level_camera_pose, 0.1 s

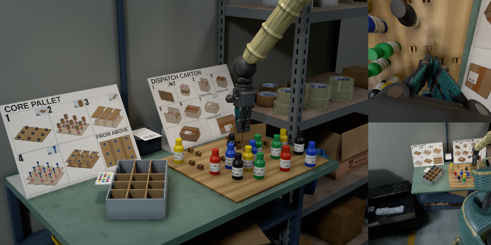R 220 579 1605, 1 100 -1, -36 1 93, 3. Base. Camera 670, 0 33 94, 100 0 0
R555645651501600499464501593003 B500500500

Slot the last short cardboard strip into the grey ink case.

R553638650500600500464500593000
